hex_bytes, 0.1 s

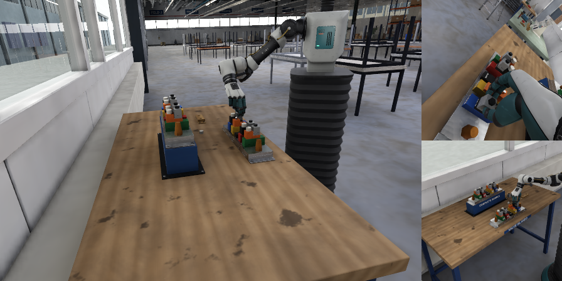R 119 338 1177, 2 100 -1, 29 -2 -96, 22, tips 15 29 124, 23 66 125, 6 65 126, -10 43 56, -22 42 51. Base. Camera 1327, -1 37 93, 100 4 0

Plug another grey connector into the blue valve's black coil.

7FF8027F1800800800BBC7FB7E0802801824803801824803800800800800800800800800800
